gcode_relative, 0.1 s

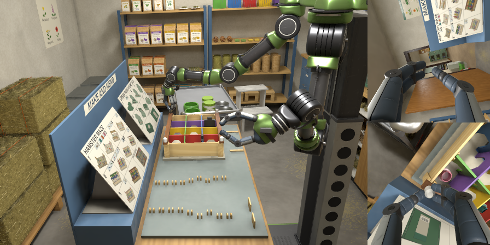R 705 -462 1019, -7 8 -99, -68 72 10, 11, tips 0 -15 144, 12 13 146, -12 13 146. L 478 509 1322, 99 -16 0, 5 33 -94, 12, tips 0 15 145, 12 -14 147, -12 -14 147. Base. Camera 581 1334 1710, 2 -91 -40, -100 -1 -4

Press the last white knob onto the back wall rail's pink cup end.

T1 G91 G1 X0.1 Y-0.1 Z-3.1 A0.0 B0.0 C0.0 S0.0
T2 G91 G1 X0.0 Y0.0 Z0.0 A0.0 B0.0 C0.0 S12.1
